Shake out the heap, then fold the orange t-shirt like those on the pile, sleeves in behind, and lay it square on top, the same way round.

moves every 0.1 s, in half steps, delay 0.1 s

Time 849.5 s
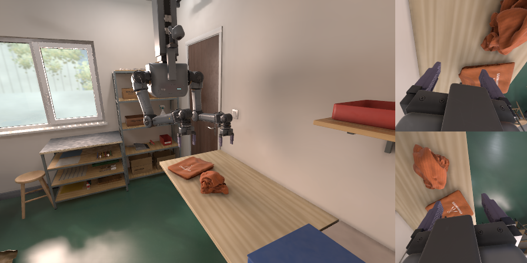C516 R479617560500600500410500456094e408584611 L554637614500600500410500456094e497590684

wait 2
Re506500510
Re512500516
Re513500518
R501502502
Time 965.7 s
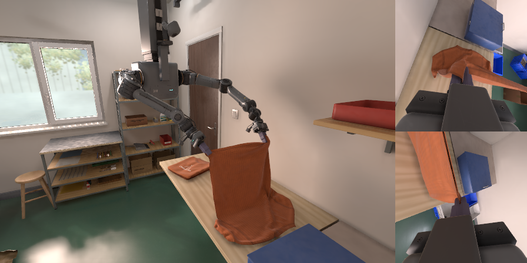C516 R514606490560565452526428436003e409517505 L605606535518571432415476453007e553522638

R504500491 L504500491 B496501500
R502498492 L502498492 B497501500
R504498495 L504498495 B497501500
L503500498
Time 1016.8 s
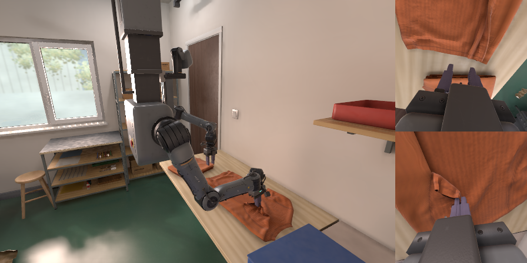C516 R587692497511599508583486554003e508637440 L521669593500600499416499446038e457569613

R514510508483500527500
R511512507482500525500
R510512505482500525500
R507512503486500520500
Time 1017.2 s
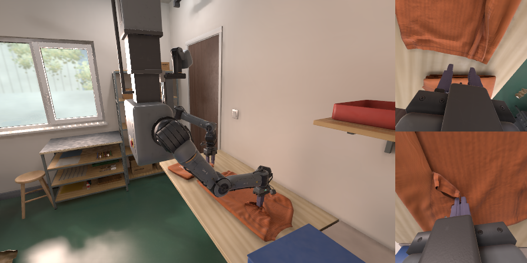C516 R590694499491599495583510554003e521627451 L521669593500600499416499446038e457569613

R504508502491500512500
R500506500495500508500
hold
hold
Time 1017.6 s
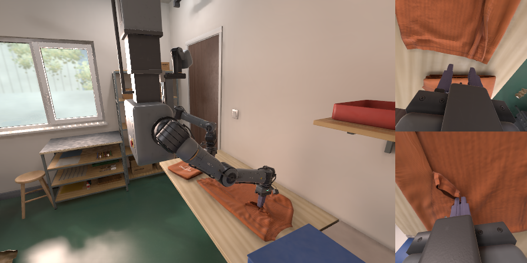C516 R591696499482598489582521553003e530617456 L521669593500600499416499446038e457569613

hold
R495502496
R491502494
R488504491
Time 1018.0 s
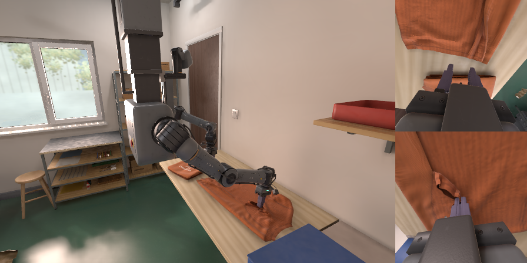C516 R590696499483598489582521553003e530617456 L521669593500600499416499446038e457569613

R489504493
R493502497
hold
hold
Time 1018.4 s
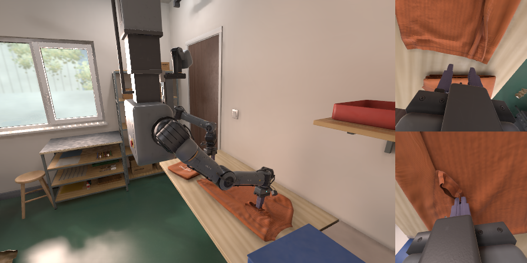C516 R588696498483598489582521553003e527620455 L521669593500600499416499446038e457569613

hold
hold
R500500500500500500527
hold
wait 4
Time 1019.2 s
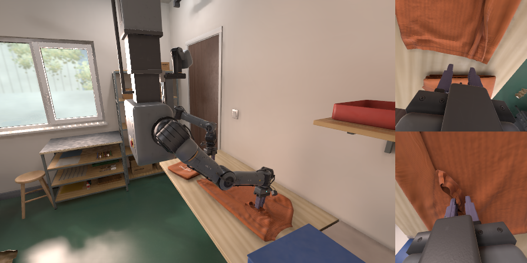C516 R588696498483598489582521553029e527620455 L521669593500600499416499446038e457569613

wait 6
R504496502501500497500
R511490507504500495500
R520480509505500492500
R528466511505500490500
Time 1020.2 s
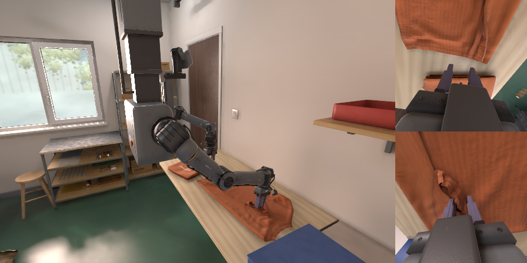C516 R589695498484598490583519553030e527620455 L521669593500600499416499446038e457569613

R529458513507500489500
R527454514506500491500
R523454511505500492500
R523450511505500492500
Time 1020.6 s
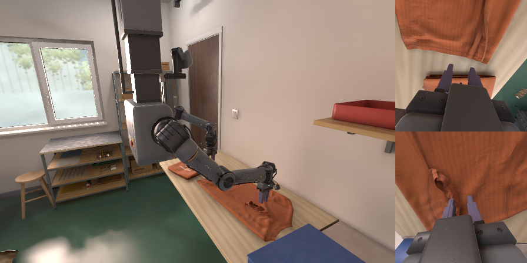C516 R595687501492600495584510554030e527620455 L521669593500600499416499446038e457569613

R520450506505500492500
R518446506505500492500
R512452504505500492500
R508464502
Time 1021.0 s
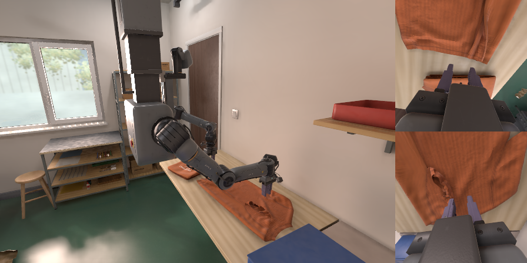C516 R600675503498600498584503554030e527620456 L521669593500600499416499446038e457569613

R503480498502500499500
R502490499
hold
hold
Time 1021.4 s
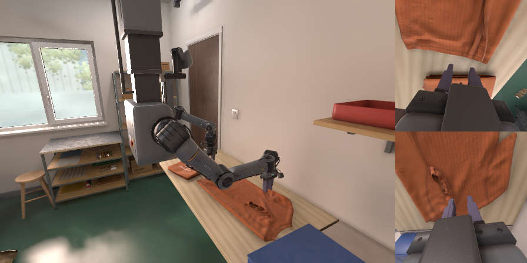C516 R601670503500600500584500554030e527620456 L521669593500600499416499446038e457569613

hold
B501501500
B508502500
B521504500
B535506500
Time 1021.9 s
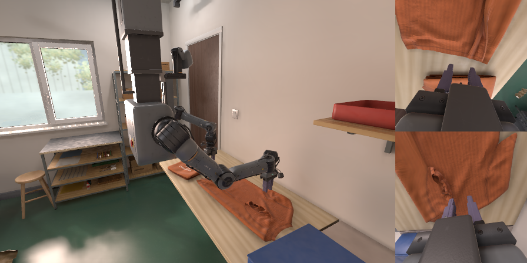C516 R601670503499600500584500554030e527620457 L521669593499600499416499446038e458569614

B547508500
B554509500
B557510500
B555509500
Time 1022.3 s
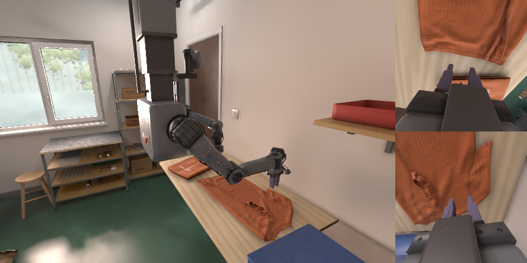C516 R617670515500600500584500554030e543620469 L537669605500600499416499446038e474569625

B548508500
B537506500
B524504500
hold
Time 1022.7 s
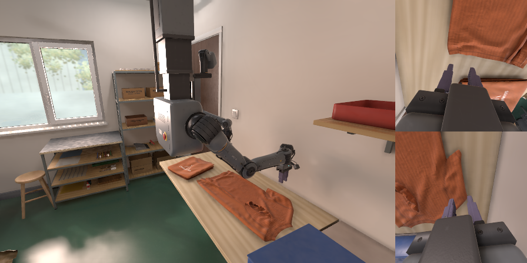C516 R636670528500600500584500554030e561620481 L556668618500600499416500446038e491569637

hold
hold
hold
hold
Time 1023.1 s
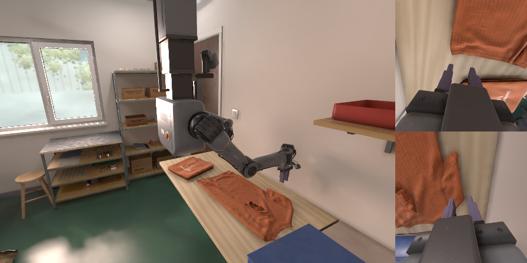C516 R636670529499600500584500554030e562620483 L556669619499600499416499446038e493569639

hold
hold
R499500498500506500528 L502500499500494500518
R501500497500514500500 L506500499500486500500
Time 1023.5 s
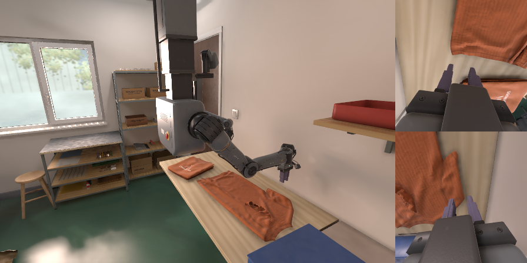C516 R637670529500600500584500554030e562620482 L556669619500600499416499446038e493569639

R502500496500522500500 L509502499500476500500
R503502493500528500500 L511502498500468500500
R503502493500532500500 L511504498500466500500
R501504494500532500500 L512504497500466500500
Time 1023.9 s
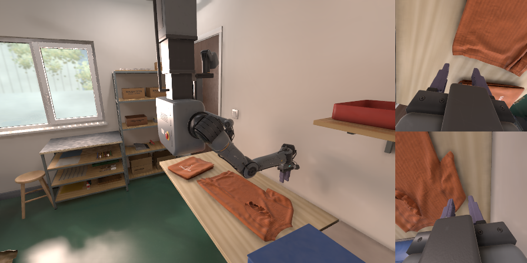C516 R637670528500600500591500541041e562621482 L558669619500600499426499432056e494571638

R501506494500532500500 L511506498500466500500
R500506493500532500500 L511508498500464500500
R500508493500532500500 L511510498500464500500
R501508494500532500500 L510510496500466500500
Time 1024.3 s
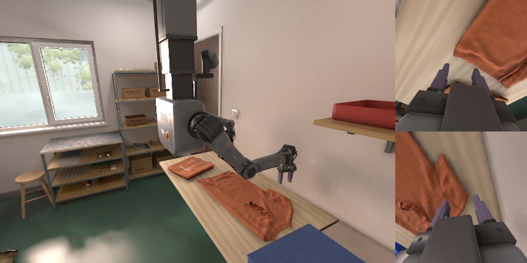C516 R637671527500600500599500517058e561622481 L561670618500600499447499415056e496573637

R502508496500532500500 L508510498501466502500
R501510494500532500500 L509510499500466500500
R501512494500532500500 L509512499500466500500
R500512496499532498500 L506516499500466500500e512508493
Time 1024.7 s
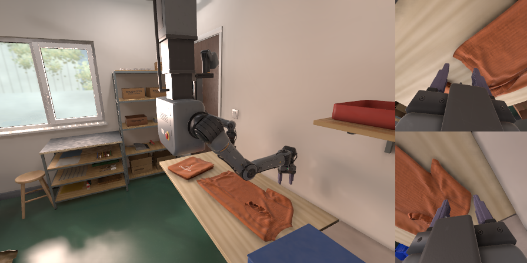C516 R638673526500600501600500492058e560623480 L563672618500600499471499404056e498576635

R501512497499530498500 L508516498500466500500
R502514496500530500500 L509514499502466499500
R502514496500532500500 L506516499502464499500
R501516497500532500500 L504518500500464500500
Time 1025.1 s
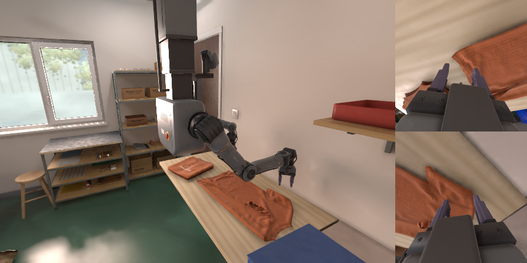C516 R638676525500600500595500469058e560624479 L565676618500600500497500400056e499578634

R499516498500532500500 L503520501500466500500
R499516498500532500500 L504520500500466500500
R501518497500532500500 L503520498500466500500
R501520497500532500500 L503520498500466500500
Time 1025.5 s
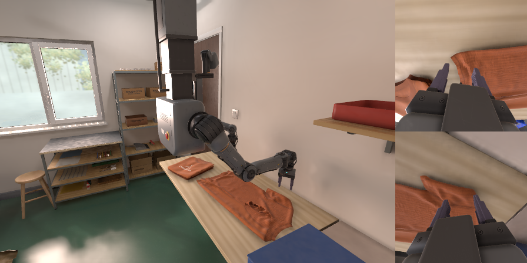C516 R638680524500600500584500446058e559624479 L565680618500600500524500403056e500582632

R502520499500532500500 L503524501500466500500
R500520500500532500500 L503524501500466500500
R500520500500530500500 L502524499500466500500
R500524500500528500500 L502524499500468500500
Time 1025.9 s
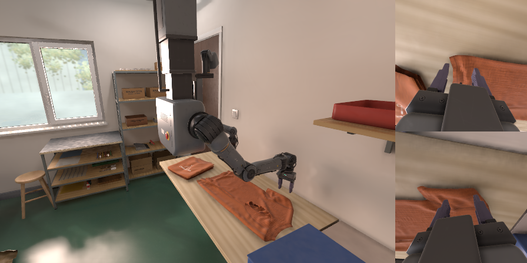C516 R638684524500600500568500427058e559624480 L566685617500600500549500413056e501586630

R500528500500520500500 L500530500500478500500
R500536500500510500500 L500534500500490500500
R500548500 L500544500500496500500e511514487
R500554500 L500550500
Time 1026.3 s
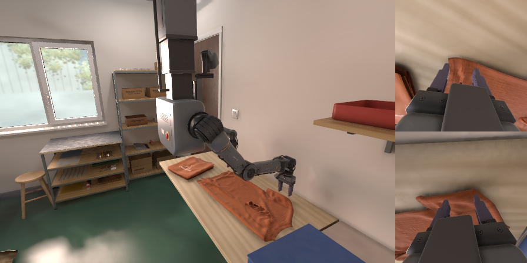C516 R638691524500600500556500417058e560623481 L566692617500600500563500422056e502590628

R500546500 L500542500
R502532499 L499530498
R500516500 L500514500
R499506498
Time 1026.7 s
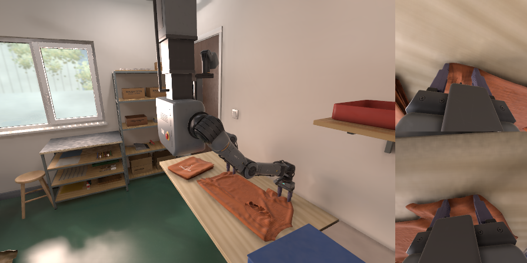C516 R638700524500600500556500417058e562621482 L566700617500600500563500423056e504594625

L497506499
hold
R496508498499500498490 L497506499500500500490
R496508498499500498490 L497506499502500499490
R496508498500500500490 L497506499502500499490
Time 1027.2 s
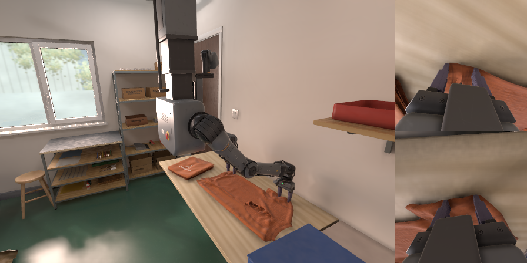C516 R638700524500600500556500417058e562621482 L567700617500600500564500423056e504594624

hold
R497508495497500499490 L497506499500500500490
R497508495497500499490 L497506499500502500490
R497508495500500500490 L497506499500502500490
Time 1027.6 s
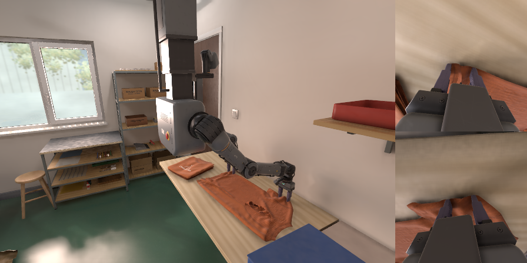C516 R638700524500600500557500417046e562621482 L567700617500600500564500423046e504594625

R497508495500500500490 L497506499500500500500
R497508495497500499490 L496506498500500500490
R497508495497500499490 L496506498500500500490
R497508495500500500490 L496506498500500500490
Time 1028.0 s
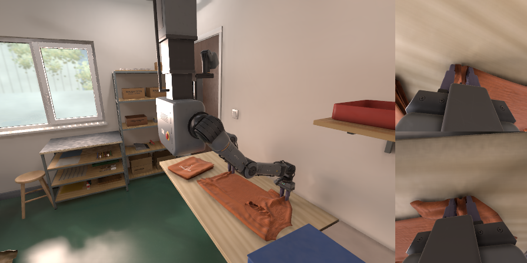C516 R638700524500600500556500417027e562621482 L567700618500600500563500423027e504594625

R497508495500500500490 L496506498500500500490
R497508495497500499491 L496506498500500500491
R495508496497500499495 L496506498500500500491
hold
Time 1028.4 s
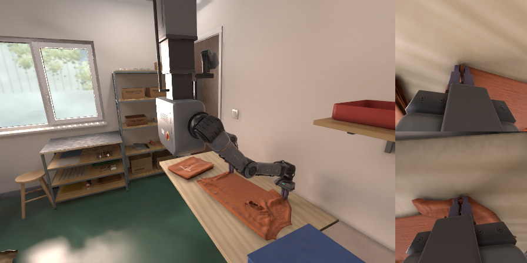C516 R639700524500600500556500417009e562621482 L567700618500600500563500423009e504594625

hold
L494506499
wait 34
L499506494
L501506490
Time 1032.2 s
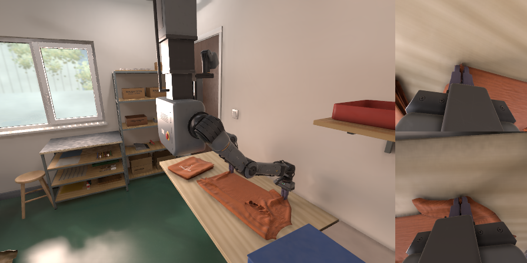C516 R638700524500600500556500417007e562621482 L567700617500600500563500423008e504594625

L504506488500500500495
L504506488
L505506485
L505506485
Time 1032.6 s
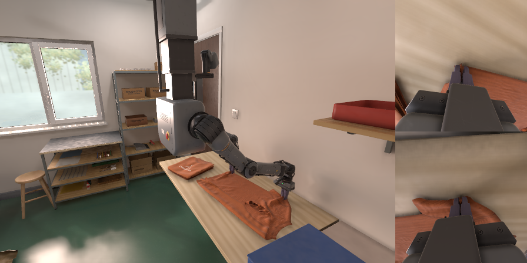C516 R638700525500600500556500417007e562621482 L568700616500600501564500423008e505594623

L504506488
L504506488
hold
hold
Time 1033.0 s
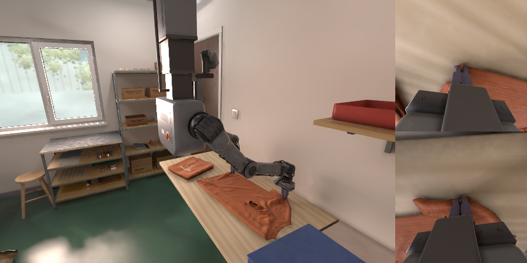C516 R639700524500600500556500417007e562621482 L570700614500600501564500423004e506595622

hold
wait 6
Re504500491
R496504493500500500500 L497504495
R496494493502500499500 L497496495501502497500
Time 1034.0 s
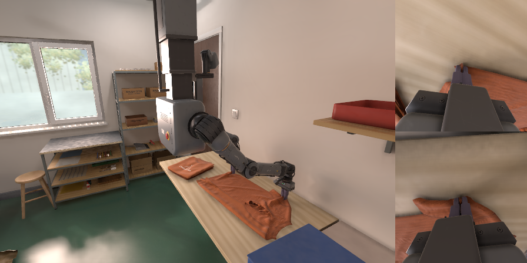C516 R639700524500600500556500417007e562621481 L570700614500600501564500423004e506595622

R491478494504500495500 L494486494504502495500
R489458493505500490500 L491472494506502491500
R486448492507500489500 L490464495507502489500
R485450491507500489500 L487466494507504489500
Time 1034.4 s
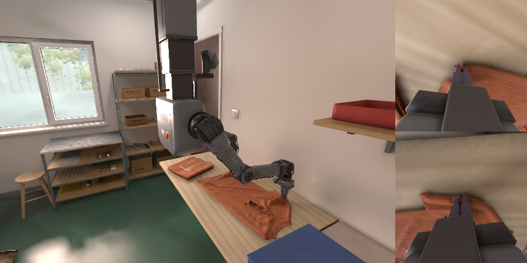C516 R637693523506600503556500417007e556627478 L568696612505600504562500422004e503593625

R483454487507500489500 L486470492510504489500
R479460485509500488500 L485474491510502489500
R475466482509500488500 L484478489509502488500
R472470482509500488500 L481482488509504488500
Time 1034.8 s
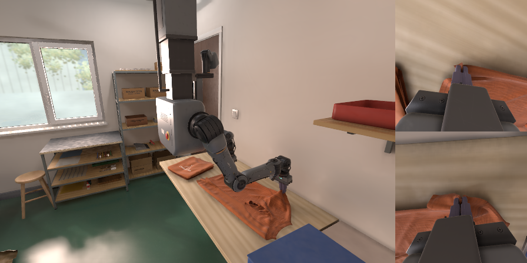C516 R632684520515598510556500417007e546634472 L565689611514598511561500421004e496591631

R469472477509500488500 L477482486509504488500e473492517
R464474473509502488500 L476484484509504488500e473490517
R462478472508502486500 L475484482511504487500e473494514
R459482471509502485500 L474488481511504487500e472500512
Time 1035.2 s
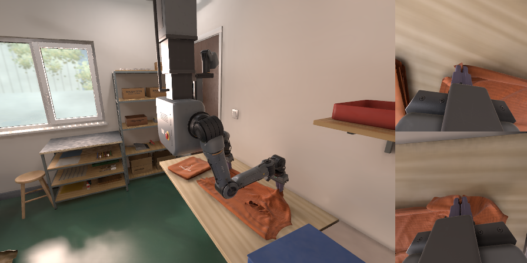C516 R625677515525596516555500417007e534640467 L561685607524596517558500419004e489589635

R458486470511500487500 L474492481509504488500e473502510
R461492470509500488500 L474494481509504488500e475502508
R462498472508502486500 L475498482509502485500
R462506472509502485500 L475504482509502485500
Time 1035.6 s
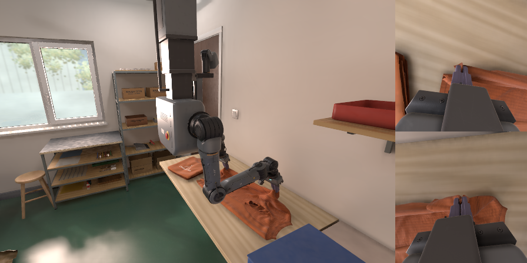C516 R616675508535591523555500416007e518644461 L555683603534591523556500417004e483589638

R459512471509500488500 L472510482509502485500
R459516471508500486500e419496491 L474512481509502485500
R463518474509500485500e419492491 L474514481509504485500
R463522474509500485500e425486492 L476516480509504485500
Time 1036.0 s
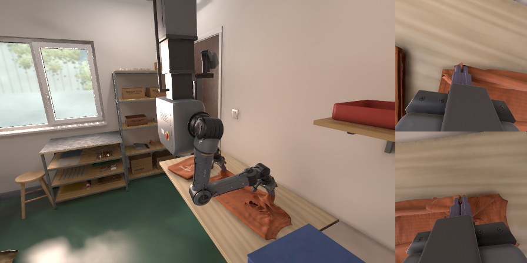C516 R607677502545585528554500416007e500644459 L549686599544585529555500417004e478591639

R465524474509502485500e435484481 L476518484509502485500
R468528478509502488500e446486462 L479518485508500486500e542484493
R471530480509500488500e458488446 L482520485508500486500e568482484
R474536481509498488500e464488445 L485524488509500488500e585488471
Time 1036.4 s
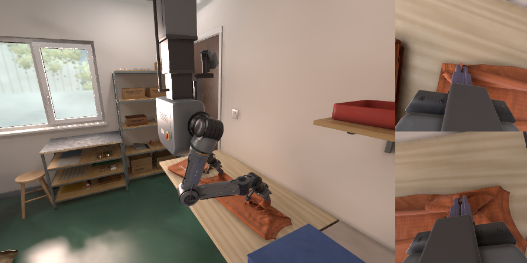C516 R600683497553578534554500416007e485641454 L544690595553578534554500416004e481589638

R476538484507500489500e468486463 L485526491507500489500e577502465
R483530487506500491500 L490522492505500490500e533526473
R489520493503500493500 L490516499e495540484
R495510496 L493508500502500496500e493524493
